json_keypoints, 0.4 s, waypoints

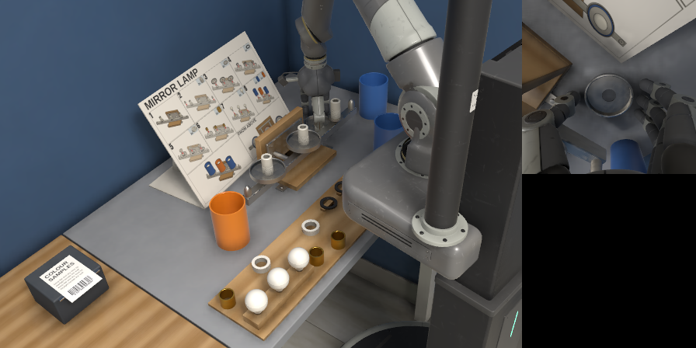R 564 -190 27, 1 -1 -100, 75 -66 1, 100, tips 0 -63 176, 30 60 179, 0 61 178, -30 61 178. Base. Camera -428 796 948, 62 -48 -62, -66 -74 -9
{"arm": {"points": [562.5, -188.5, 147.2, 518.3, -150.0, 26.4, 609.0, -229.1, 28.0], "thumb": [0.0, -63.1, 176.0], "index": [30.3, 60.2, 178.5], "middle": [0.0, 60.6, 178.4], "ring": [-30.3, 60.7, 178.2]}, "base": [0.0, 0.0, 0.000]}

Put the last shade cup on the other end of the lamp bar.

{"arm": {"points": [562.0, -188.4, 142.3, 520.8, -151.7, 21.3, 607.2, -227.2, 23.4], "thumb": [0.0, -57.3, 176.0], "index": [30.3, 57.2, 178.5], "middle": [0.0, 57.5, 178.4], "ring": [-30.3, 56.7, 178.2]}, "base": [0.1, 0.0, 0.000]}
